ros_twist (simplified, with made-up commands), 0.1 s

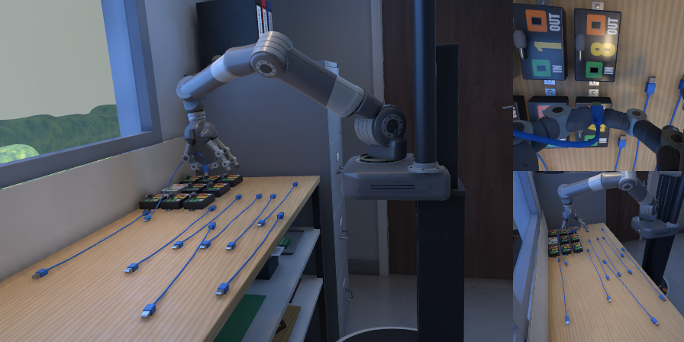R 658 -15 108, -8 -1 -100, -100 -3 8, 9, tips 0 -18 158, 30 105 172, 0 14 160, -30 96 175. Base. Camera -11 1330 378, 33 -92 -19, -94 -32 -9

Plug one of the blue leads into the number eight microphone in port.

twist: {linear: {x: 0.002, y: -0.096, z: -0.085}, angular: {x: 0.00, y: 0.00, z: 0.00}}
gripper: {position: 0.000}
thumb: {thumb_x: 0.000, thumb_y: 0.000, thumb_z: 0.000}
index: {index_x: 0.000, index_y: -0.026, index_z: 0.016}
middle: {middle_x: 0.000, middle_y: 0.000, middle_z: 0.000}
ring: {ring_x: 0.000, ring_y: 0.000, ring_z: 0.000}
cmd_vel: {linear: {x: 0.000, y: 0.000}, angular: {z: 0.00}}
